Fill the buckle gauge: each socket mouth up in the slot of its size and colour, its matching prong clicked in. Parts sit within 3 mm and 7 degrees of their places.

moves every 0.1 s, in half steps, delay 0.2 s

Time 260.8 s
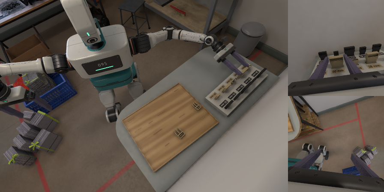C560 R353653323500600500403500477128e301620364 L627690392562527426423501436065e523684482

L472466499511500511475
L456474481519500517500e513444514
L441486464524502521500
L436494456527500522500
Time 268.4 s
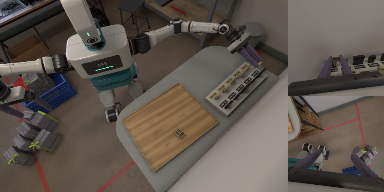C560 R353653323500600500403500477128e301621364 L642677395561532428424501436032e535671477

L491522522492500492500e478542495
L494512508497500497500e488522497
L497502501e496506500
hold
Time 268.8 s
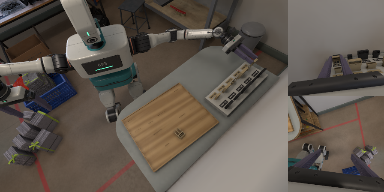C560 R353653323500600500403500477128e301621364 L642683404564519425424501435032e528686476

hold
L499504502
L499508502
L499510502
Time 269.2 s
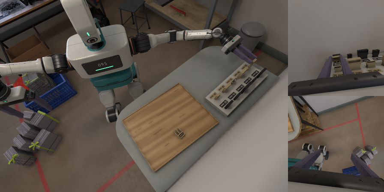C560 R353653323500600500403500477128e301621364 L642684404564518425424501435032e528687476

L500510500
L500510500
L500510500
L500510500
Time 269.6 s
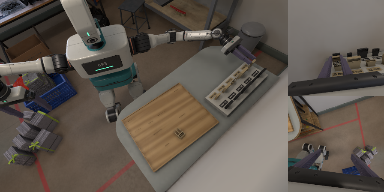C560 R353653323500600500403500477128e301621364 L641685404564518425424501435032e528688476

L500508500
hold
hold
L500500500
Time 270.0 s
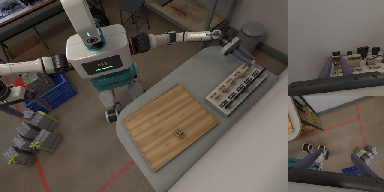C560 R353653323500600500403500477128e301621364 L641687404564518425424501435032e527689475

hold
L500502500
L500508500
L500514500
L500518500
L500518500
